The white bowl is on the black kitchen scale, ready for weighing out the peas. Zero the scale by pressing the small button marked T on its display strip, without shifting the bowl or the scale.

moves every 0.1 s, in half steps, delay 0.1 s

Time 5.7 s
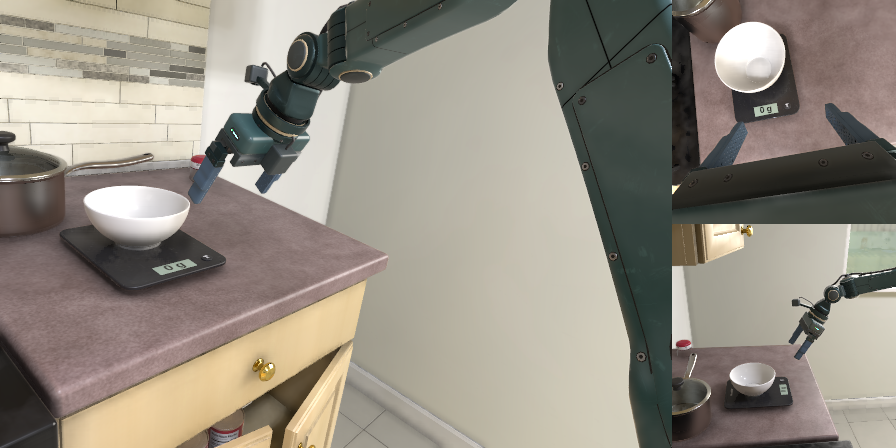C520 R472553407458585532560500580109

done
